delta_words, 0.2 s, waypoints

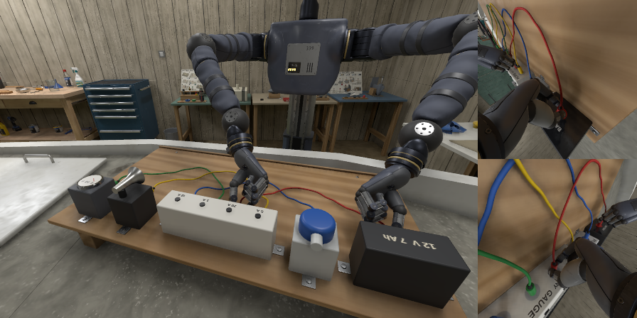R -7 330 385, -43 51 -75, 88 42 -22, 1, tips 20 36 123, 16 58 126, 6 45 63, -10 43 56, -22 42 51. L 280 331 300, -10 51 -86, 84 -42 -34, 2, tips 17 -34 124, 16 -57 126, 7 -45 63, -10 -43 56, -22 -42 51. Camera 374, -1 46 89, 100 2 0

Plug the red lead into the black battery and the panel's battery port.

R right 1 up 1 away 1 tipaway 0 open 3t500497500i500502500m500499501r499499500l500500500 L right 1 away 1 ccw 1 open 3t500503500i500498500m500500500r500501500l500500501
